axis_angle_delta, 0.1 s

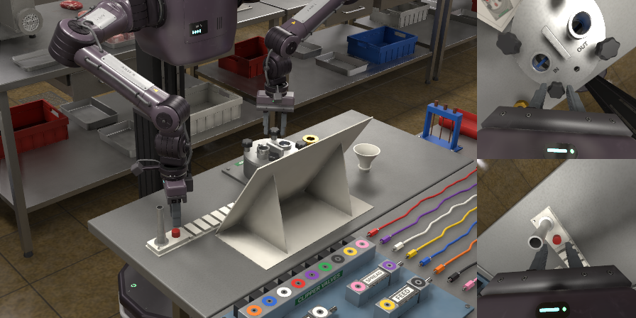R 463 -375 75, 1 0 -100, -87 49 0, 35. L 325 105 109, 0 0 -100, -73 -68 0, 39. Base. Camera 1596 -1192 1013, -65 59 -49, 67 75 1

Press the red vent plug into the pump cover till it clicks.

right position: 0.0 0.0 0.0
left position: 0.0 0.0 0.0; rotation: 0.00 -0.02 1.00 28.5
base: 0.0 0.0 0.0
